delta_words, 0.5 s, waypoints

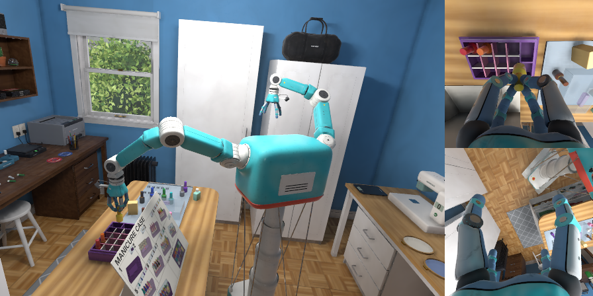R 330 300 1601, 0 100 0, -93 0 -36, 126, tips 0 -73 123, 72 0 123, 0 72 123, -72 0 123. L -412 663 991, 1 100 0, -66 1 75, 11, tips 0 12 123, 12 0 123, 0 -12 123, -12 0 123. Base. Camera 824, 3 33 95, 100 -8 0

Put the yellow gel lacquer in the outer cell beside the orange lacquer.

R away 1 tipaway 0 L left 37 down 29 near 49 tipleft 1 close 11t500489494i482500490m500516490r518500490 B500500500
